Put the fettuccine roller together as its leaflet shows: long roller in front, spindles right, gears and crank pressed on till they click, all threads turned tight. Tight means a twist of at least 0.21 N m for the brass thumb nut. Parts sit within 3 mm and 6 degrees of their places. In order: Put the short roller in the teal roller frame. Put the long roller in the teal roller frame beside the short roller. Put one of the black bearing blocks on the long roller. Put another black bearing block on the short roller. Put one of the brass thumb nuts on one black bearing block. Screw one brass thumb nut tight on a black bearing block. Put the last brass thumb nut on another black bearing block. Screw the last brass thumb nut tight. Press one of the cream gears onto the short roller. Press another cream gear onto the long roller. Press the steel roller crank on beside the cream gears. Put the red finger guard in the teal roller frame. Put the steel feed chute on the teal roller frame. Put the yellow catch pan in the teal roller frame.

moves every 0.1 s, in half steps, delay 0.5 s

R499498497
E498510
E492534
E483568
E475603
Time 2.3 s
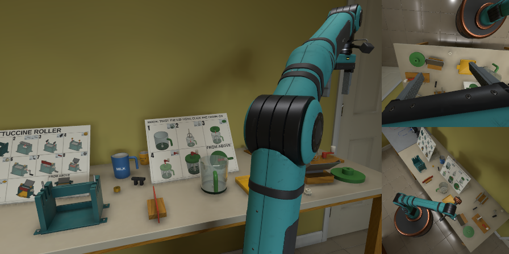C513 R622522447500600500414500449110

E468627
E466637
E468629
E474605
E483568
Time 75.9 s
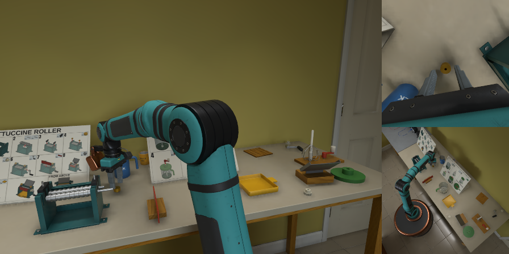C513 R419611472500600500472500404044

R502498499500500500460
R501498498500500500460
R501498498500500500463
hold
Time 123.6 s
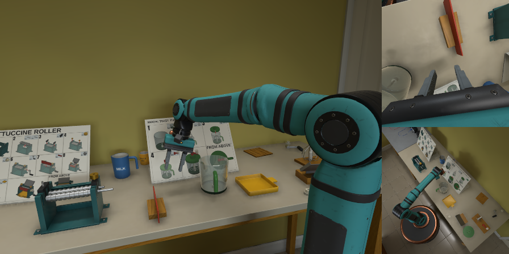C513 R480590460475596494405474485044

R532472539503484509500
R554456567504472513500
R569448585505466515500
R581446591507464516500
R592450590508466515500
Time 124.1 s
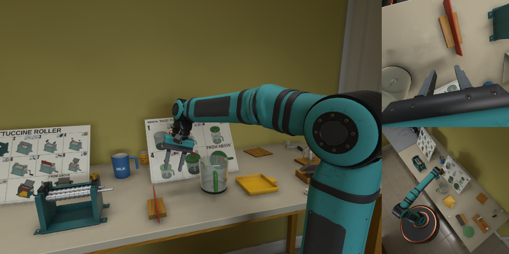C513 R480590460475597494405474485044

R603458585510472514500
R612464579512476514500
R619472572512480512500
R622480569512482511500
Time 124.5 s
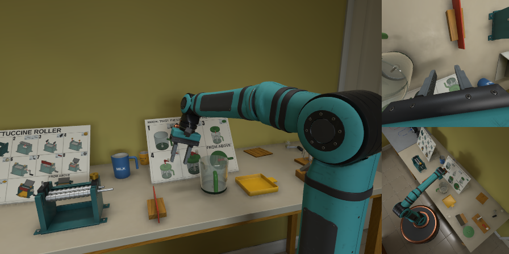C513 R488583471469595491410468470044

R622492566512484512500
R622504565513484513500
R622518563514484512500
R622532561514486511500
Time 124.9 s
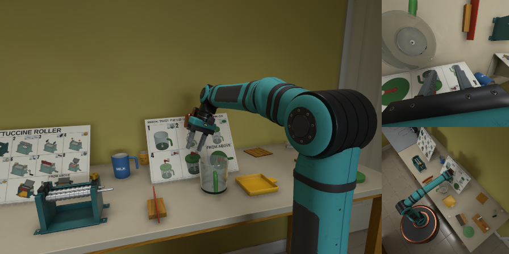C513 R505576486462592491420462454044

R618544557512486510500
R616554555512488510500
R610558558512486511500
R604560565514486511500
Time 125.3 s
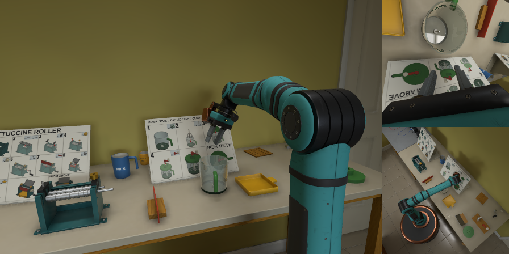C513 R523575496457590493427460445044

R591556579515480513500
R573552596518476516500
R548544611519470520500
R524536619521466522500
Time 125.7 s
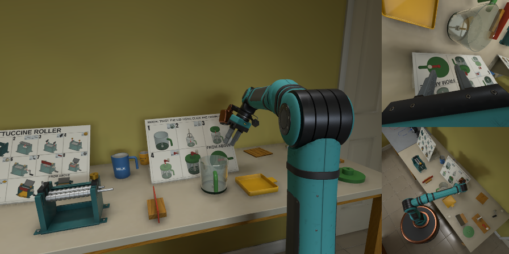C513 R543581506451587495435459436044

R497528616523462523500
R481522609523462521500
R461520596523462520500
R446518584524462519500
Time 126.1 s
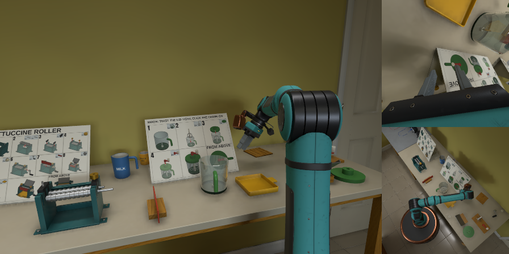C513 R560592521443582497447461425044

R427516570526462517500
R417514560528462516500
R409514553529464516500
R409514551528464515500
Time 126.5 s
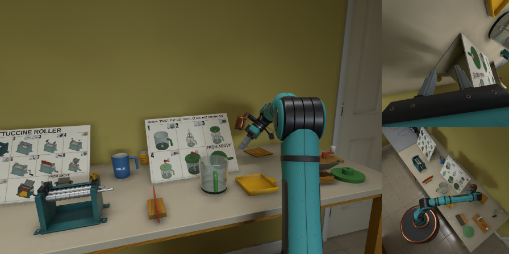C513 R561597539435576494467465413044

R414514547525466515500
R423512543524468512500
R435510535519474511500
R446506528517478508500
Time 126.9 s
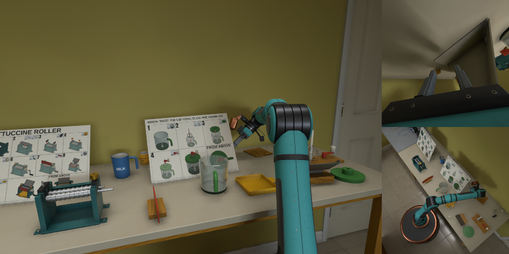C513 R551600552430570489491476403044

R462504520511484506500
R473500511507490505500
R487500505503496503500
hold
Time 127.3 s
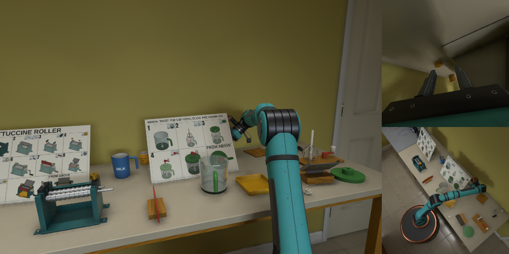C513 R536603561427566485512491401044

hold
hold
hold
hold
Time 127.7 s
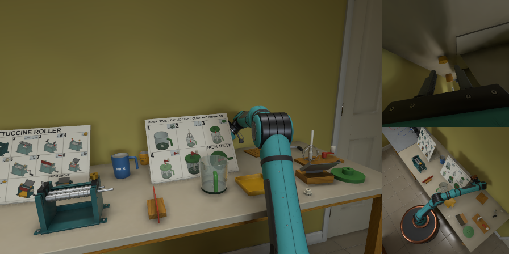C513 R529605565426565481523499403044

hold
R487514495
R475532492502498500500
R464544489
R464542489
R471532491500500500500
R479522493
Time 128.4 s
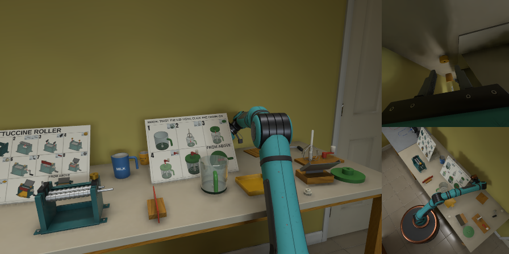C513 R528605565426564482524500403044

R489512495
hold
hold
hold
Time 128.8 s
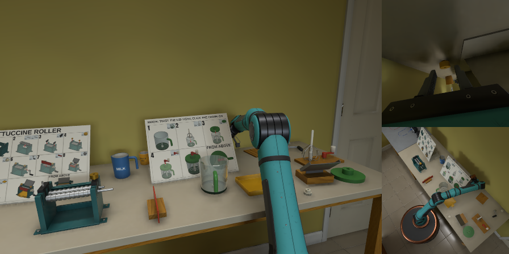C513 R523611565426564481525500403044

R499496498500500500460
R499496498500500500460
R499496498500500500467
hold
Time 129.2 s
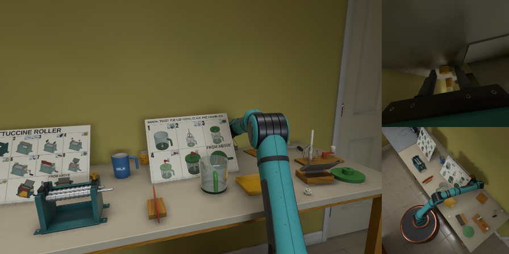C513 R521614564426564481524500403044

R501488496
R500474498
R500460498
R499454498
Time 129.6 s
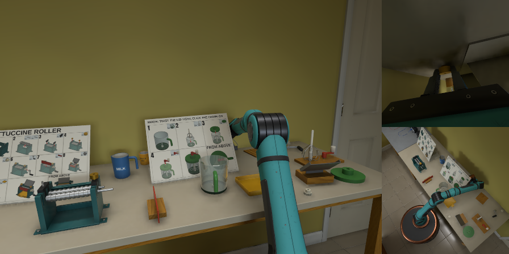C513 R521614564426564481524500403027

R499460498
R499474496
hold
hold
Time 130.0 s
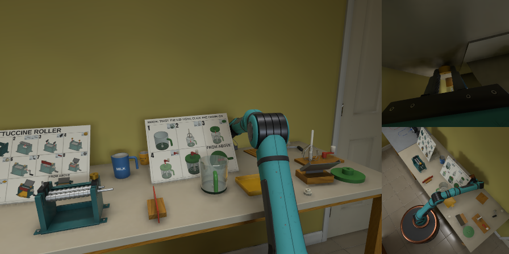C513 R521613564426564481524500403026

hold
hold
hold
hold
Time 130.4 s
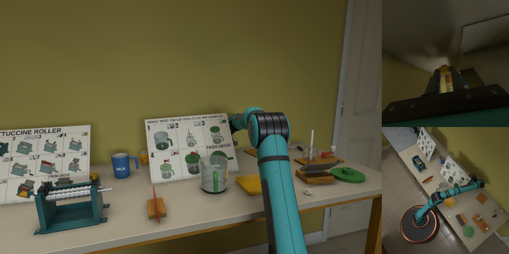C513 R521607564426564481524500403025

R499496498
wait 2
R499468498
R499436498
R499394496
R499372496
R499356496
R499352498
R499350496
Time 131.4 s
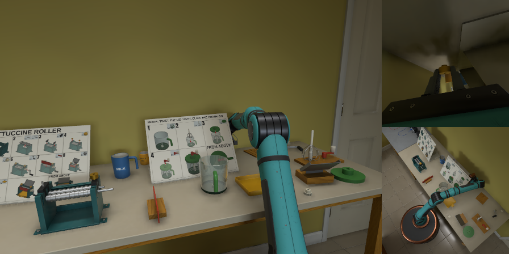C513 R521605564426564481524500403025

R497350495
R489352487
R479358476500502500500
R461370459500504500500
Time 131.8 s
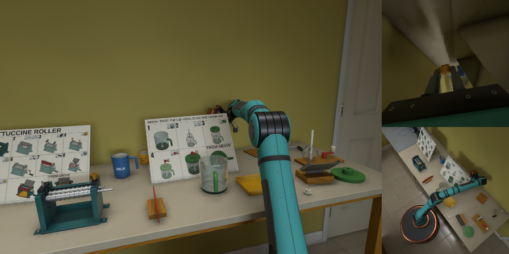C513 R521581564426565481524500403025

R443386440500506500500
R422412422502508500500
R410438409502510500500
R401462400502510500500
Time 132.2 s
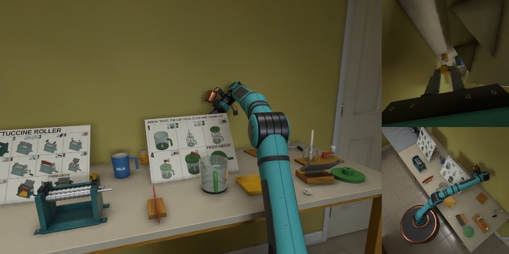C513 R520560563426565481524500403025

R398480398500510500500
R397492397500510498500
R396496397500512498500
R397498397500512498500
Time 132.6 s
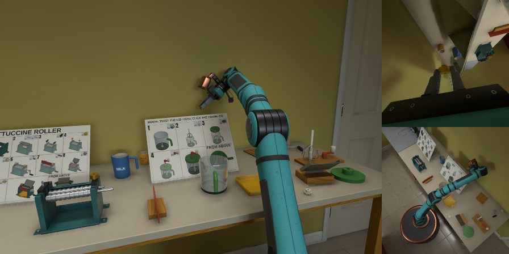C513 R508541552425565485520500402025

R398498396500512498500
R398498397500510500500
R396496397502510500500
R397496396502510500500
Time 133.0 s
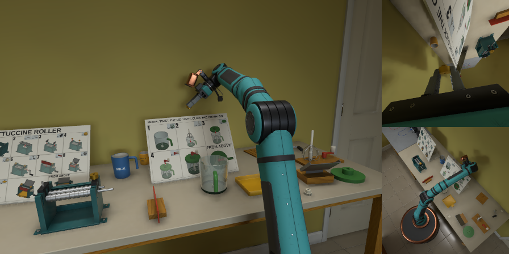C513 R493539537425565489515500401025

R398498396502512498500
R398498396500512498500
R397498395500510498500
R397496397500510500500
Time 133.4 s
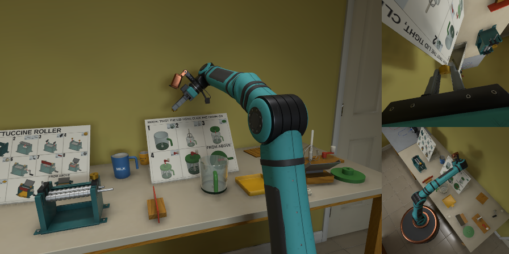C513 R476540520425566494508500400025

R397498397500510500500
R398498396500512500500
R398498396502510500500
R398502398502510500500
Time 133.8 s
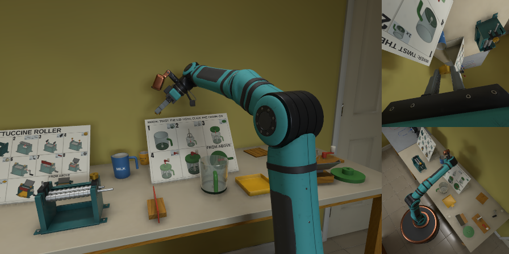C513 R457540501426567499501500400025

R398508399502510500500
R399518398500510500500
R400526400500510500500
R402536401500510500500
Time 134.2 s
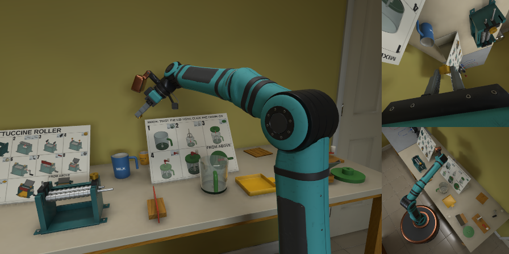C513 R441540487426567504496500400025

R405544404500510502500
R407554405500510502500
R408560408500510502500
R411566409500510502500
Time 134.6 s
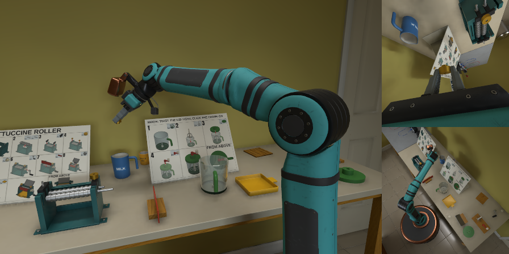C513 R422543468427568509489501401025

R411568412500510502500
R414570413500508502500
R415570414500508502500
R420566417500508502500
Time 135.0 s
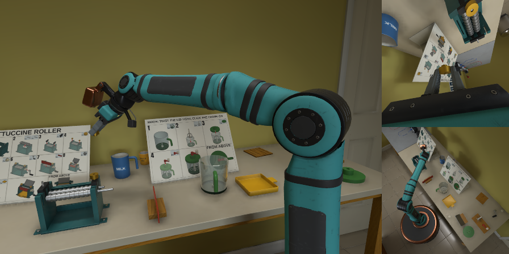C513 R408550454427567513484501401025

R427562425500508502500
R439550437
R451540449501504502500
R467528461
